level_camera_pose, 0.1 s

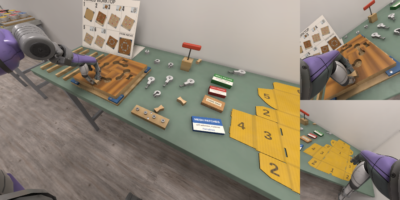R 448 95 -125, 0 100 0, 61 0 79, 96, tips 15 -12 123, 21 106 124, 4 106 125, -13 107 122. L -243 322 400, 1 100 1, -43 1 -90, 12, tips 15 -31 125, 24 -57 126, 7 -59 126, -10 -43 56. Base. Head 28 49. Camera 379, 0 76 66, 100 0 0
R612524219500600500561500579096t500500500i500500500m500500500r500500500 L439580350501600501457501410012t500500500i500500500m500500500r500500500 B500500500 E500500

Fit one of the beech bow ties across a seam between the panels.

L439580350501600500457501410017t500502500i500498500m500498500
